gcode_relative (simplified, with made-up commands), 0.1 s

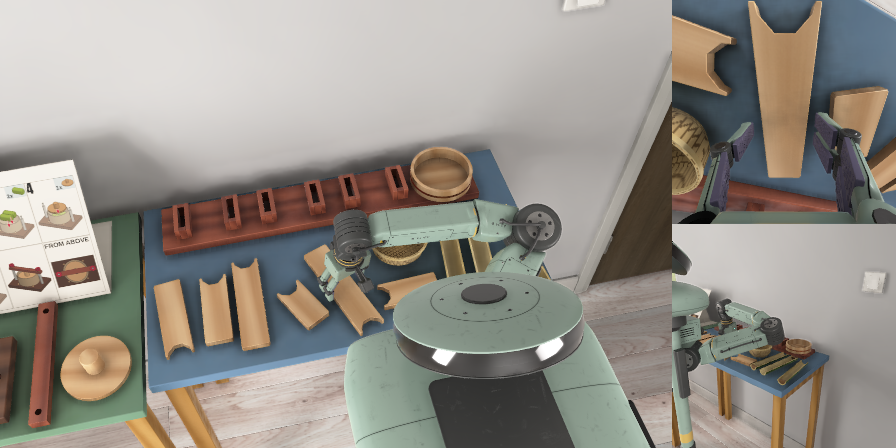R 560 127 42, 20 7 -98, -35 94 0, 75. Base. Camera -281 249 1341, 61 -8 -79, -19 -98 -5

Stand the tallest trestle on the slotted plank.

G91 G1 X0.0 Y0.1 Z-4.4
